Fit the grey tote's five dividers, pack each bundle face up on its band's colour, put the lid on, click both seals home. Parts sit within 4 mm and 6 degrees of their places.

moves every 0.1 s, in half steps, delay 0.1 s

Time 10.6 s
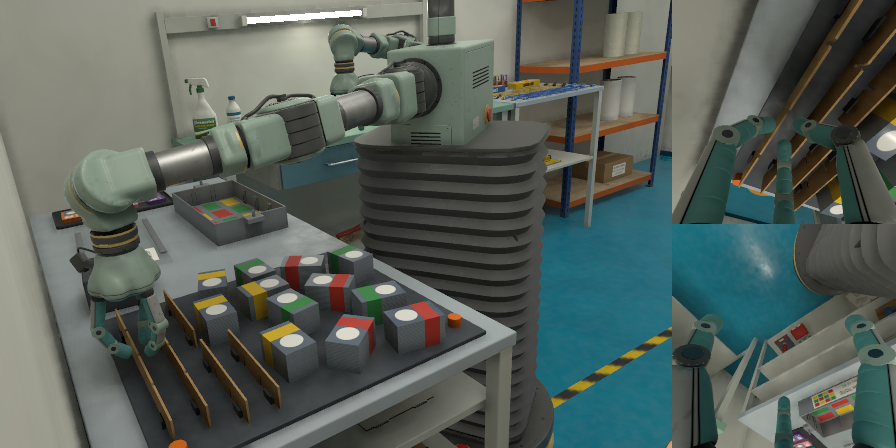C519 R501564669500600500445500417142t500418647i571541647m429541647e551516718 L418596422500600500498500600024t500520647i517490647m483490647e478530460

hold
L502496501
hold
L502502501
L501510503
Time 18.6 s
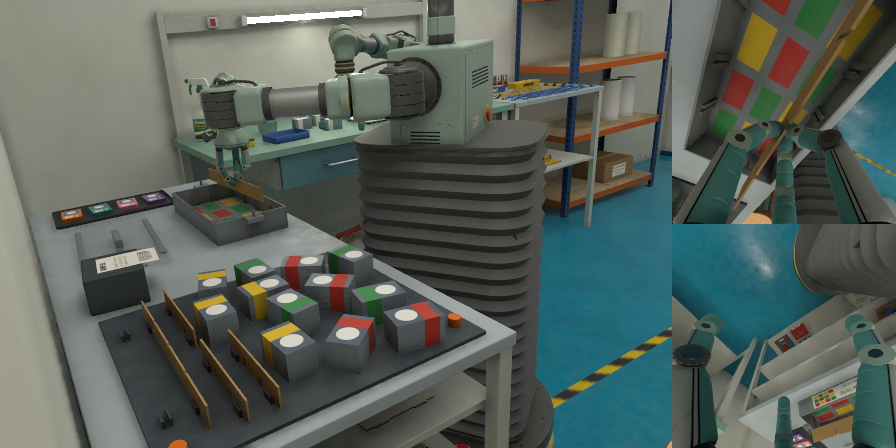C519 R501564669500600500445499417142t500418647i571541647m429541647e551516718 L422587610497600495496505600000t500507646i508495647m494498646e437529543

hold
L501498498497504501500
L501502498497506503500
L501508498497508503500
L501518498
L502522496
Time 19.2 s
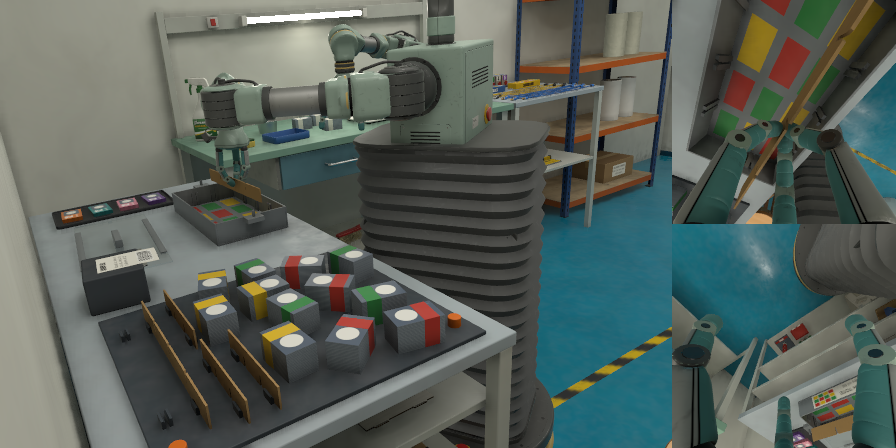C519 R501564669500600500445499417142t500418647i571541647m429541647e551516718 L422588610497600494499506600000t500507646i508495647m494498646e437529544

L501522498
L500516500
L498510504
hold
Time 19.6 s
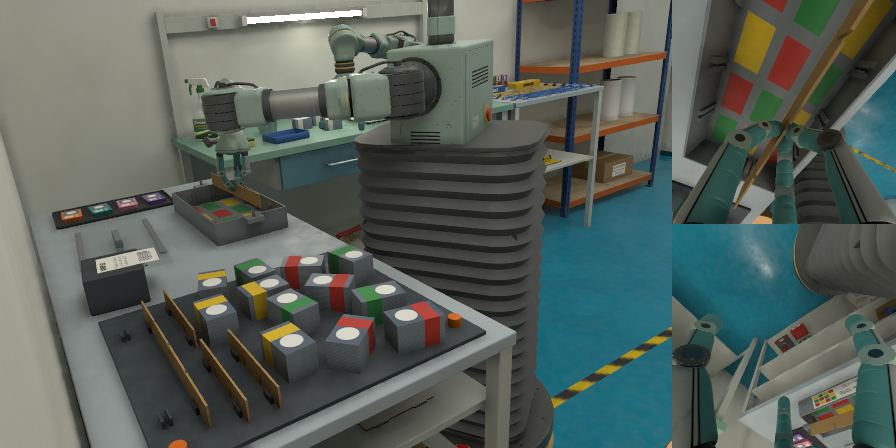C519 R501564669500600500445499417142t500418647i571541647m429541647e551516718 L422591610496600493500507600000t500507646i508495647m494498646e437531544

L499504502
L502506501502500501500
L503508499
L503510497504500502500
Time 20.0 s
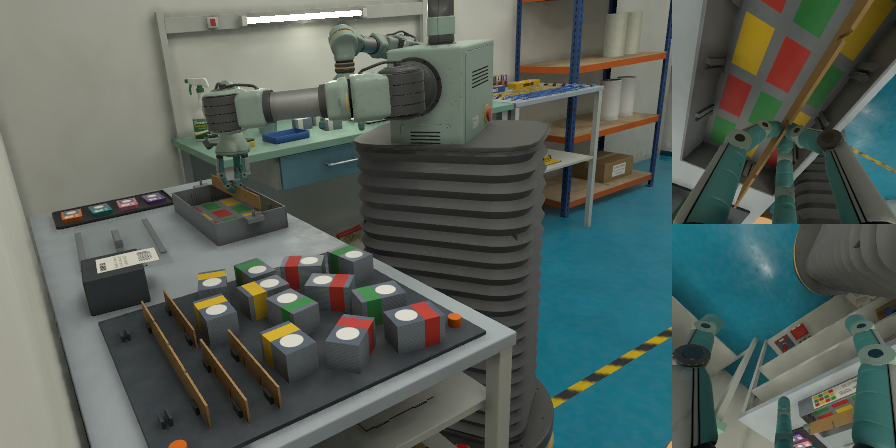C519 R502564669500600500445499417142t500418647i571541647m429541647e551516718 L421592610496600493500507600000t500507646i508495647m494498646e437532545

L504512495505500503500
L505520494
L505526494
L503532495
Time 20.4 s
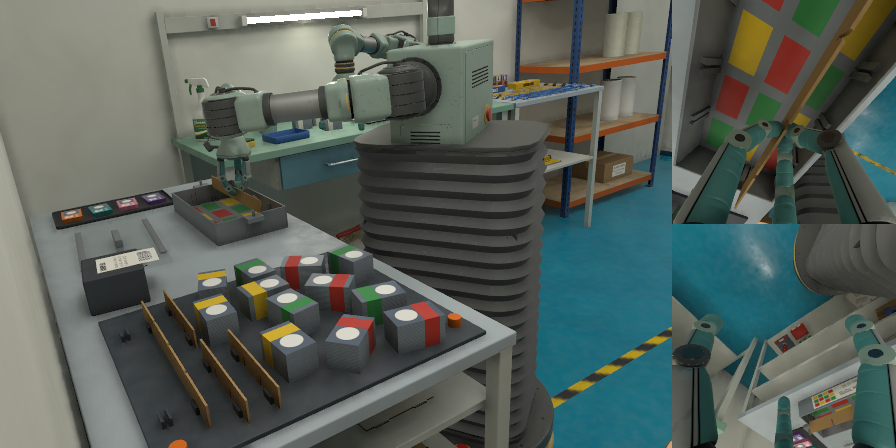C519 R501564669500600500445499417142t500418647i571541647m429541647e551516718 L422594610495600496500504600000t500507646i508495647m494498646e437534543

L502536496
L501542498
L503542497
L503536497
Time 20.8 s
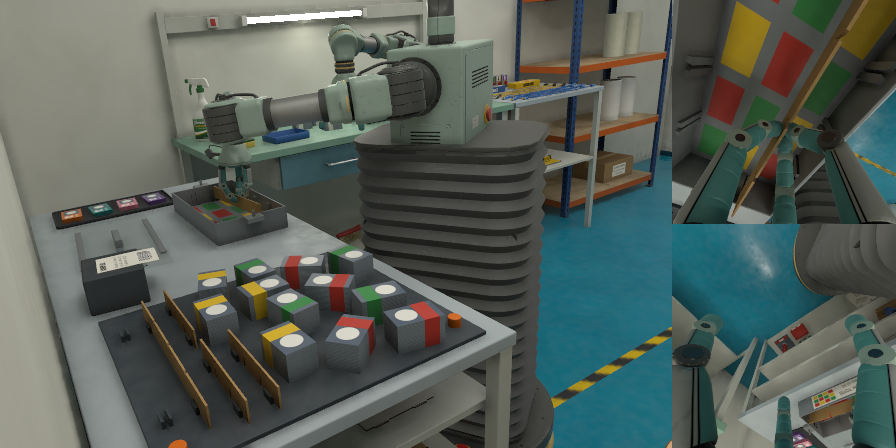C519 R501564669500600500445499417142t500418647i571541647m429541647e551516718 L422600610495600496500504600000t500507646i508495647m494498646e437537543

L502526496e504530506
L502514496e503522503
Le502516505
hold
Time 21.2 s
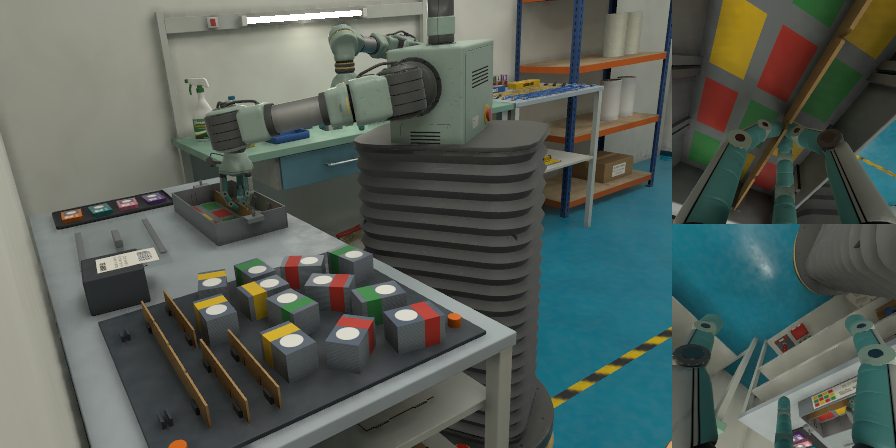C519 R502564669500600500445499417142t500418647i571541647m429541647e551516718 L422605610495600496500504600000t500507646i508495647m494498646e438541543

hold
hold
Lt500491495i487508492m512506493
Lt500499500i499500500m501500500
Lt500501500i501499500m499499500
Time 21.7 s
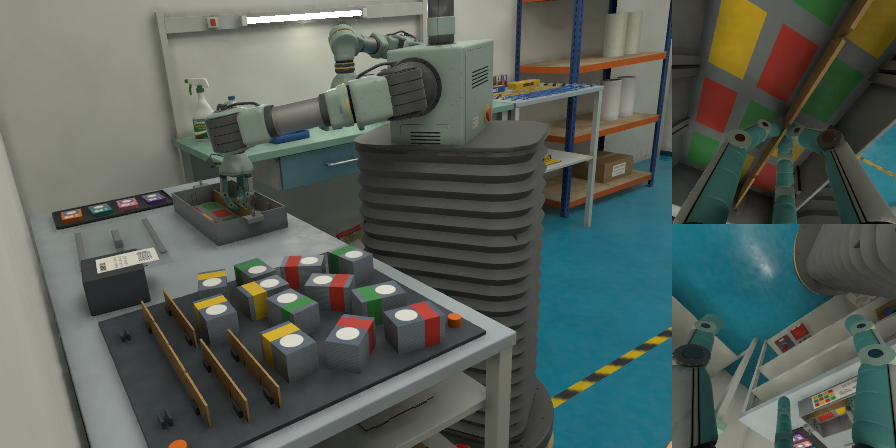C519 R501564669500600500445499417142t500418647i571541647m429541647e551516718 L422605610495600496500504600000t500508646i509495647m494498646e438542543

Lt500502500i502499500m498499500
Lt500504499i502499499m497498499
Lt500506500i504498499m495497500
Lt500506500i503498499m495496500
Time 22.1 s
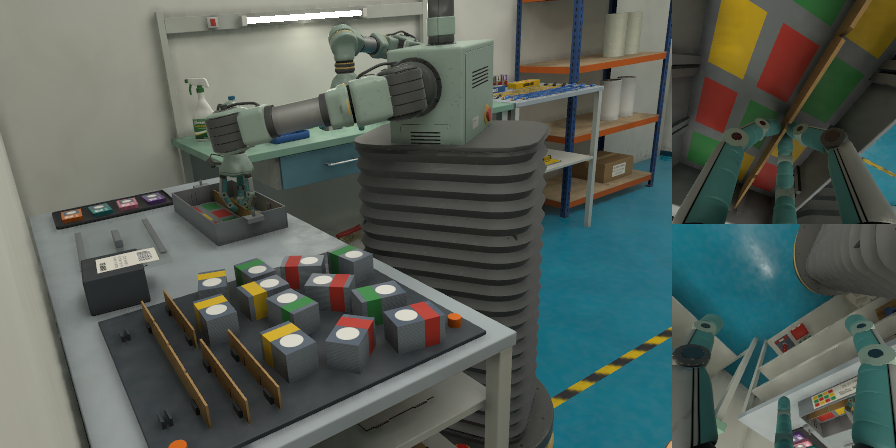C519 R501564669500600500445499417142t500418647i571541647m429541647e551516718 L422605610495600496500504600007t500511646i511494647m491497646e438542543

Lt500503500i501499499
hold
hold
L503488499
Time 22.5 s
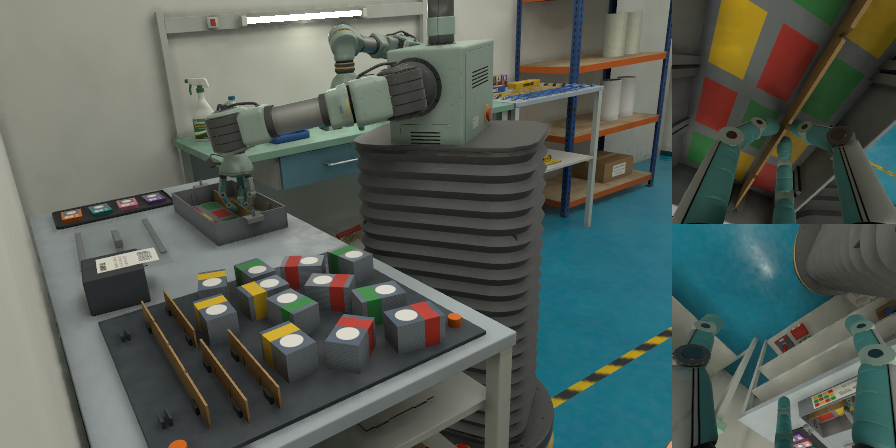C519 R501564669500600500445499417142t500418647i571541647m429541647e551516718 L422605610495600496500504600014t500515646i513492646m487493646e438542543

L503470499
L502448486500496500500
L503430464500488500500
L504428429500478500500i501500500m500499500
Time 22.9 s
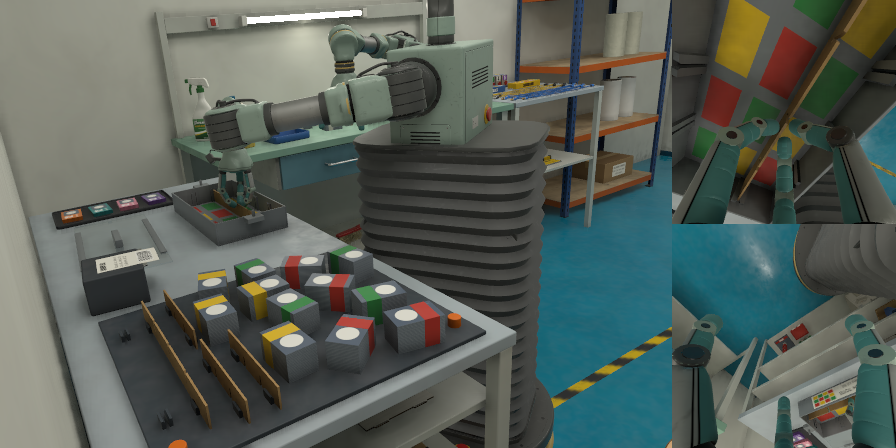C519 R501564669500600500445499417142t500418647i571541647m429541647e551516718 L422601609495600496499504600014t500515646i513492646m487493646e438540542

L506438397500470500500
L508458369500464500500t500501500m499499500
L510476355501460498500
L509488348501458498500i501499500
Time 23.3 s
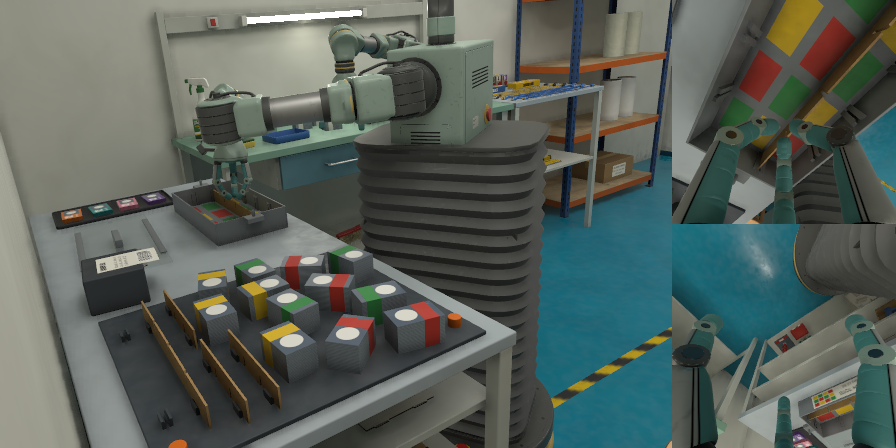C519 R502564669500600500445499417142t500418647i571541647m429541647e551516718 L422592594495600496484504599016t500516646i514492646m486492646e437534530

L509494348501454498500
L509498348501452498500
L510498350501450498500
L509498352501450498500t500501500m499499500
